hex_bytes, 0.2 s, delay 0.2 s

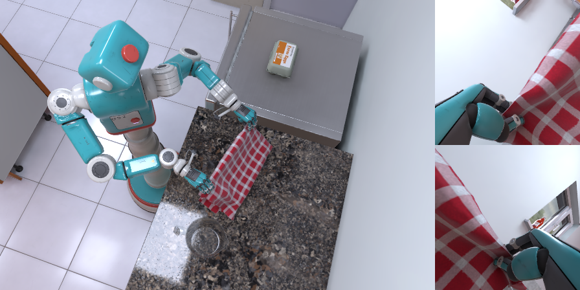R 8 1082 268, 59 69 -41, 57 -72 -39, 0, tips 10 22 82, 15 32 83, 2 32 83, -9 31 81, -18 30 72. L 143 1081 472, 39 84 -38, -67 54 51, 0, tips 11 -16 82, 13 -26 80, 3 -25 81, -8 -28 81, -17 -30 72. Camera 2122, 2 93 36, 100 -3 0

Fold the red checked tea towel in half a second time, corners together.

801802803800800800FFF8008008008008008008008008008008008008008008007FE7FE803800800800FFF800800800800800800800800800800800800800800800
